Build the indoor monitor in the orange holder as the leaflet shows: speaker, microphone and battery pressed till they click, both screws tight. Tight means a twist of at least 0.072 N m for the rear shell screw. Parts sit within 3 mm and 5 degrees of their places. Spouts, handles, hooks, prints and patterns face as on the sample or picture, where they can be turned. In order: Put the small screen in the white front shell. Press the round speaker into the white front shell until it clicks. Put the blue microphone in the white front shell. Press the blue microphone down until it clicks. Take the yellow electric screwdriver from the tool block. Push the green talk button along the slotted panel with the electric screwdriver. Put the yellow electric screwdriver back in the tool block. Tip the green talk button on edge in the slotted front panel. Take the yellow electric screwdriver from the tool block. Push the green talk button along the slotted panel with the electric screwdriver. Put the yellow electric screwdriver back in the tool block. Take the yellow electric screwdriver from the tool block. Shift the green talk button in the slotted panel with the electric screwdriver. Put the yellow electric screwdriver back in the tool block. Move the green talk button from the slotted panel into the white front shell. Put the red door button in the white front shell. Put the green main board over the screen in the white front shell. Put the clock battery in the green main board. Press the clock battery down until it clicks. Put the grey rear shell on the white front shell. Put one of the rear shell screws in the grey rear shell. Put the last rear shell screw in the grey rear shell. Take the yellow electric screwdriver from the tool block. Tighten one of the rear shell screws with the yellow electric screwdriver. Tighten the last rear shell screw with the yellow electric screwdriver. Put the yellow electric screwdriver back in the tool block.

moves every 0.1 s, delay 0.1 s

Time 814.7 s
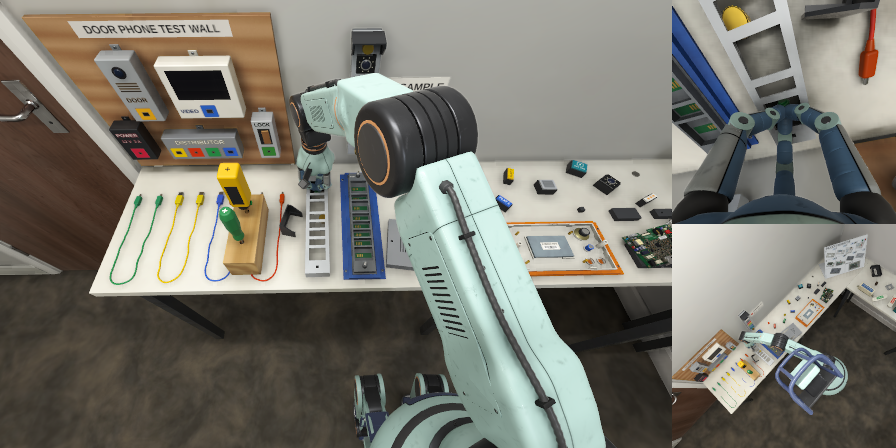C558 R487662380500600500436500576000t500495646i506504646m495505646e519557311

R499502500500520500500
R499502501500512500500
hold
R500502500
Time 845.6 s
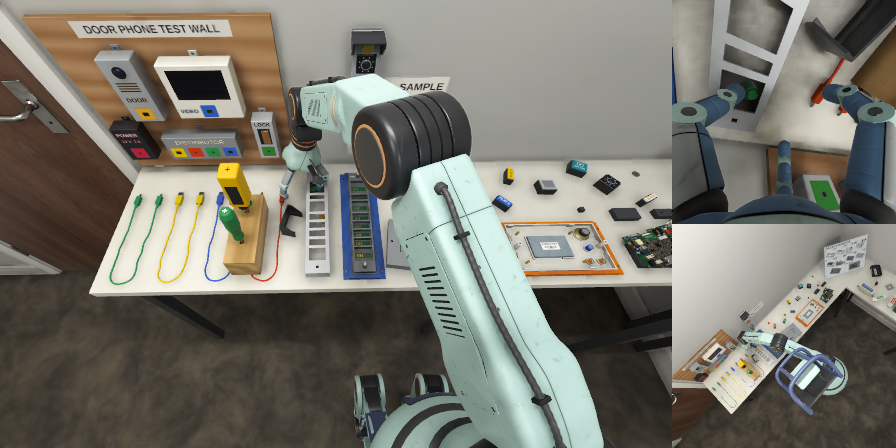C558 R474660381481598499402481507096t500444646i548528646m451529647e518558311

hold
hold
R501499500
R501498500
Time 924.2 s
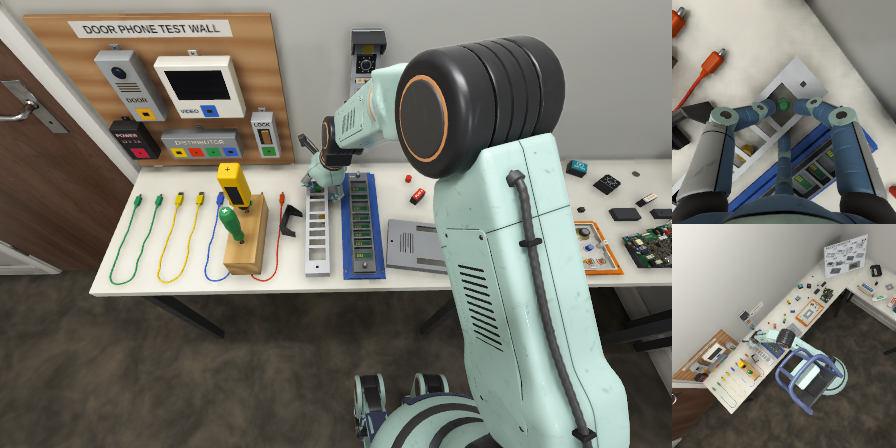C558 R489660378478594526594514531035t500482646i517510645m466521646e527541304

Rt500504499i496497498m507495499
hold
hold
Rt500501500i498499500m507495499
Rt500501500
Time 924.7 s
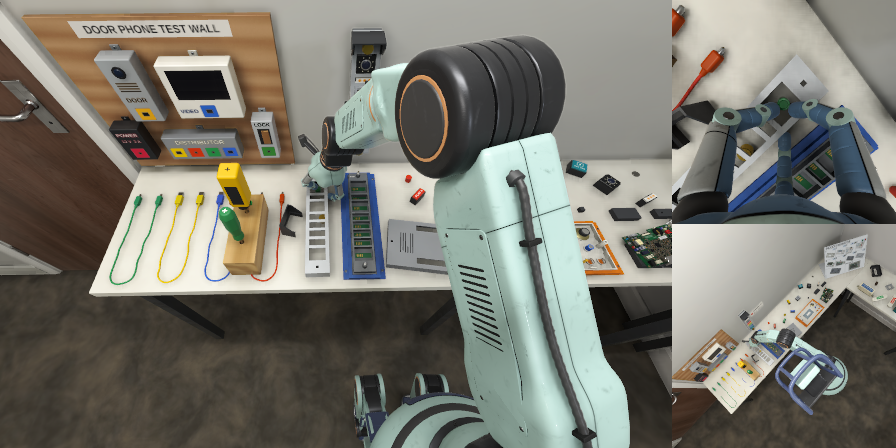C558 R489660378478594526594514531027t500486645i512506644m468520647e527541304

Rt500501500
Rt500501500m507495498
Rt500501500i499500500
Rt500501500
Rt500501500m507495498
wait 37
R500499500t500499501i501500501m505496499
Rt500498501i502501501m504496499
R501500499t500498501i503501502m503497500
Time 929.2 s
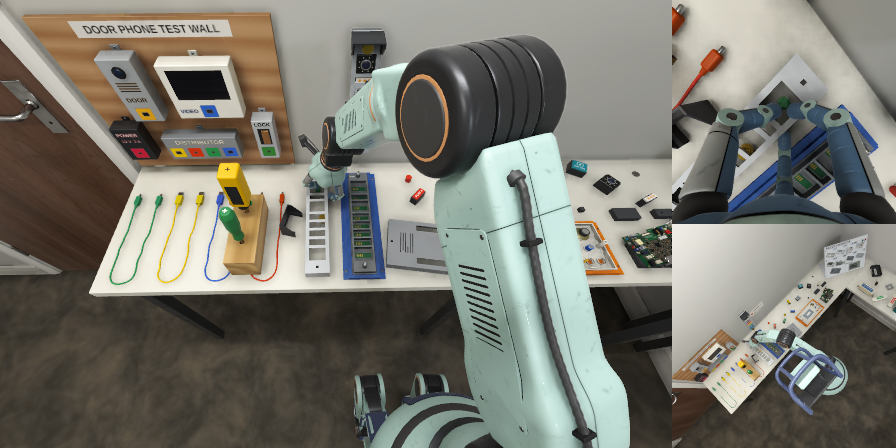C558 R489660378478594526594514531026t500487645i512507644m468519646e528540304

Rt500498500i503502501
R501500499m502498500
Rt500498500m501498499
Rt500499501
Ri501500501
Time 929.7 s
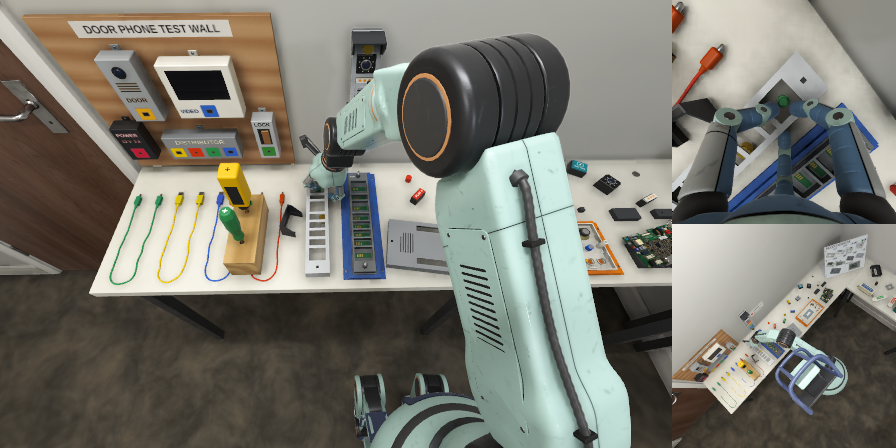C558 R490660377478594526594514531030t500484646i515509646m470519646e528540303

Rm500499500
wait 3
R499501500501500496500
R498501500503500492500
R497501500504501490500m501499500
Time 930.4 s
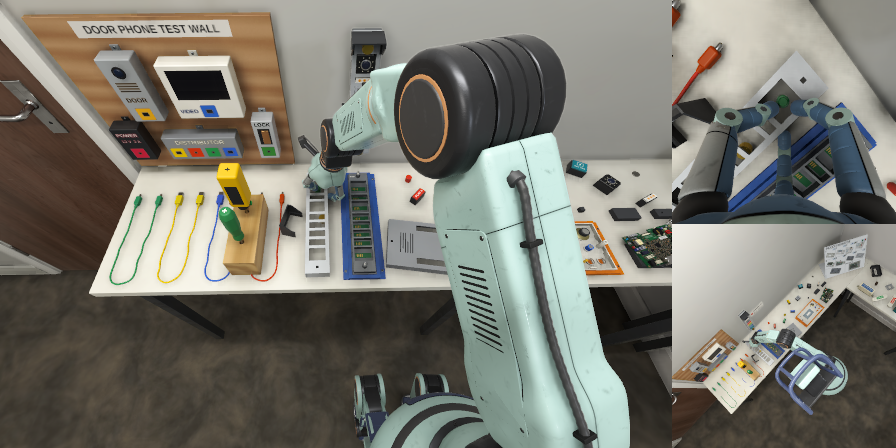C558 R490660377483595528595508532030t500485646i515508646m469518646e526540303

R497501501504501490500
R497502501503501490500
R497502501502501490500
R498502501502501493500
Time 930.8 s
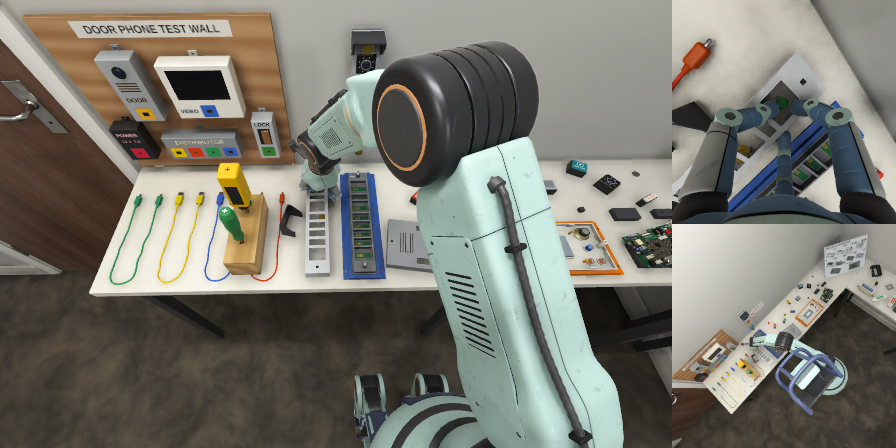C558 R489661378498595532595492530030t500485646i515508646m469519646e521542302

hold
hold
hold
hold
hold
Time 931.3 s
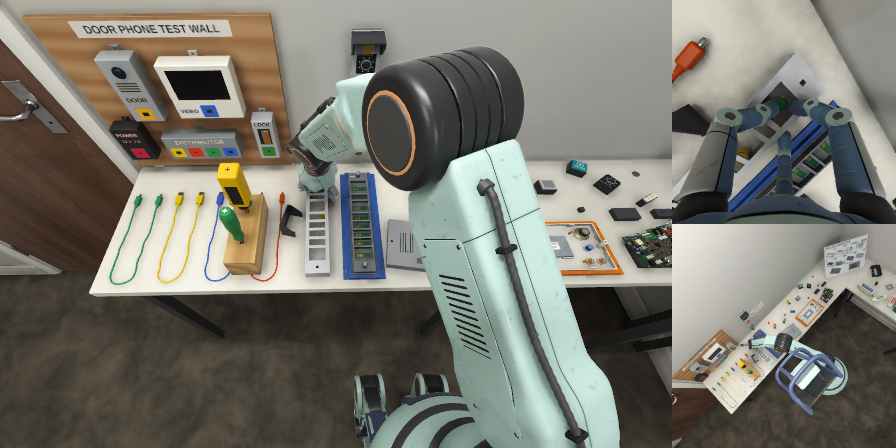C558 R489661378500594533595489530030t500485646i515508646m469519647e520542302

hold
R499501500499500500500
R499502500498501500500
R499503501497501499500
R499503501
